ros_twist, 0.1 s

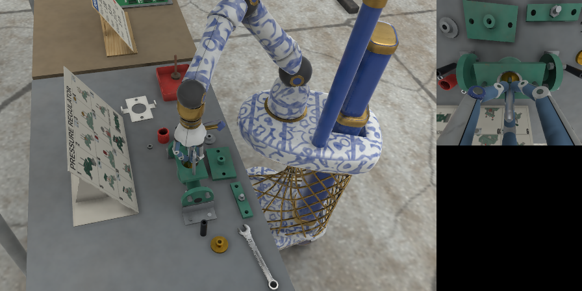R 354 353 134, 0 0 -100, 10 100 0, 6, tips 0 -10 146, 9 6 146, -10 7 146. Base. Camera 221 1095 1063, 4 -65 -76, -99 -14 7

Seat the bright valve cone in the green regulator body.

twist: {linear: {x: -0.001, y: -0.007, z: 0.009}, angular: {x: 0.00, y: 0.00, z: 0.00}}
gripper: {position: 0.000}
thumb: {thumb_x: 0.000, thumb_y: -0.030, thumb_z: 0.010}
index: {index_x: 0.040, index_y: 0.010, index_z: 0.010}
middle: {middle_x: -0.050, middle_y: 0.020, middle_z: 0.020}
cmd_vel: {linear: {x: 0.000, y: 0.000}, angular: {z: 0.00}}
